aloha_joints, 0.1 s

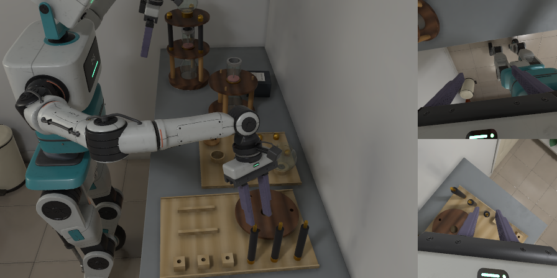R joints 107 47 -111 64 -95 83 -104, 607 -467 214, 17 -29 -94, -86 -51 0, 44. L joints 128 58 -97 116 -46 111 -115, 285 249 345, -26 0 -97, 0 -100 0, 128. Torso joints 399. Base. Camera 444 -1108 984, 4 78 -63, 100 -5 0
[2.236, 1.010, -1.693, 2.024, -0.807, 1.930, -2.009, 1.00, 1.873, 0.813, -1.937, 1.124, -1.656, 1.447, -1.808, 0.34, 0.399, 0.000, 0.000, 0.000]

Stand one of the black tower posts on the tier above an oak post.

[2.236, 1.009, -1.693, 2.023, -0.807, 1.930, -2.009, 1.00, 1.856, 0.816, -1.938, 1.129, -1.661, 1.431, -1.801, 0.34, 0.399, 0.000, 0.000, 0.000]
